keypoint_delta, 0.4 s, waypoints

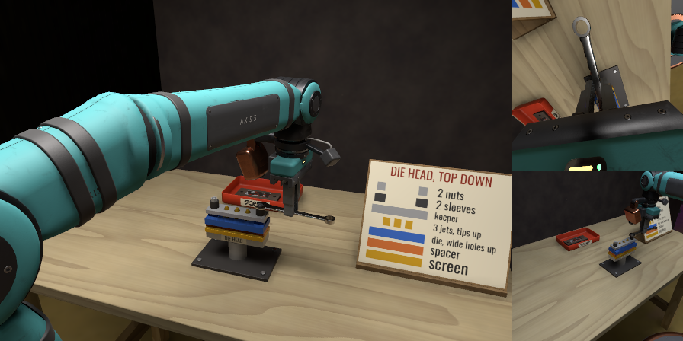R 72 360 677, 1 100 1, -45 1 -89, 13. Base. Camera 519, 0 38 93, 100 0 0

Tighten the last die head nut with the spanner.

R474500471502499482499499518 B500500500
